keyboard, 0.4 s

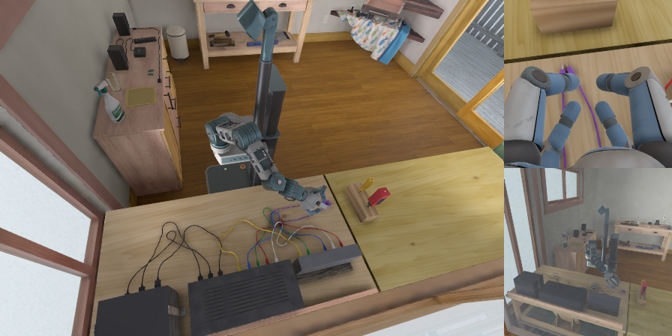R 397 986 486, 74 67 6, -41 53 -74, 37, tips 0 -28 157, 28 0 158, 0 28 158, -28 0 158. Base. Camera 1083, 5 82 57, 100 -7 0

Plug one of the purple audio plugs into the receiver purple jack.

> d62 f25 w31 q13
